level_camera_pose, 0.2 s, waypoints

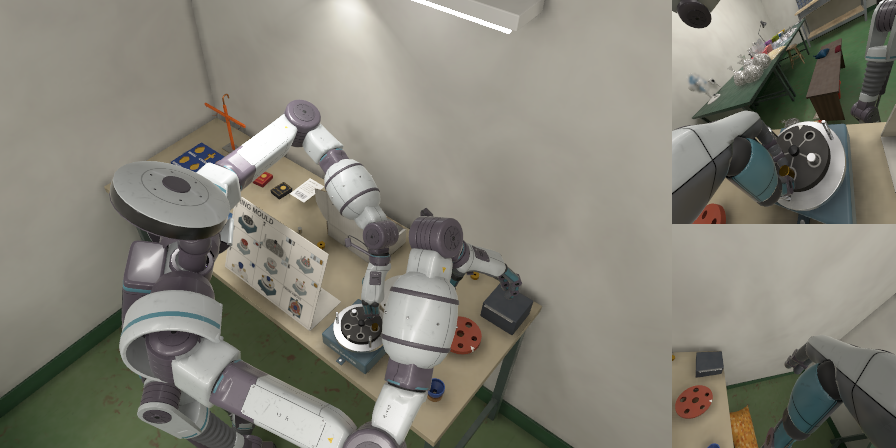R 277 1111 836, 0 100 0, 100 0 7, 119, tips 21 -14 152, 30 130 154, 6 130 155. L 45 1526 1080, 0 100 0, 10 0 99, 5, tips 22 -41 153, 24 -75 154, 9 -56 79. Base. Camera 2440, -3 72 69, 100 4 0
R569778459500600500600500507119t500500500i500500500m500500500 L511882520500600500510500599005t500500500i500500500m500500500 B500500500

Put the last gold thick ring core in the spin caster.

L511882520500600500510500599000t502489497i502511497
